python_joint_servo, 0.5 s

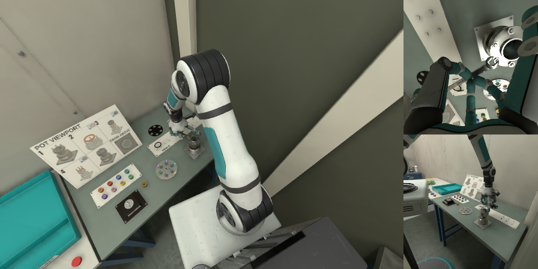R joints -7 35 108 -8 33 -117, 584 42 126, 7 -7 -100, -65 76 -10, 8, tips 0 -12 132, 110 -36 130, 7 9 132, -7 10 132, -110 -36 130. Torso joints 807. Camera 10 158 885, 55 -24 -80, -40 -92 0
arm.servo_j([-0.114, 0.618, 1.886, -0.139, 0.580, -2.050])
arm.gripper.move(0.008)
arm.move_thumb(0.000, -0.012, 0.132)
arm.move_index(0.110, -0.036, 0.130)
arm.move_middle(0.007, 0.009, 0.132)
arm.move_ring(-0.007, 0.010, 0.132)
arm.move_little(-0.110, -0.036, 0.130)
torso.move(0.807)

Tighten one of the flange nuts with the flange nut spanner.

arm.servo_j([-0.087, 0.642, 1.876, -0.150, 0.558, -2.096])
arm.gripper.move(0.000)
arm.move_thumb(0.000, -0.009, 0.130)
arm.move_index(0.112, -0.037, 0.129)
arm.move_middle(0.006, 0.007, 0.130)
arm.move_ring(-0.006, 0.008, 0.130)
arm.move_little(-0.112, -0.036, 0.128)
